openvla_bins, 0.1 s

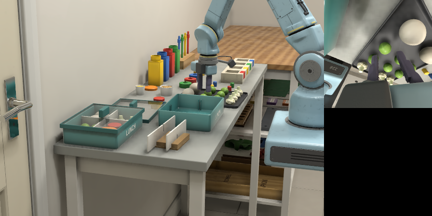R 161 -69 1912, -1 96 27, -54 -23 81, 39. Base. Camera 516, 0 -96 -28

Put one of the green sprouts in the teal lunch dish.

127 132 129 128 128 128 138 128 128 128
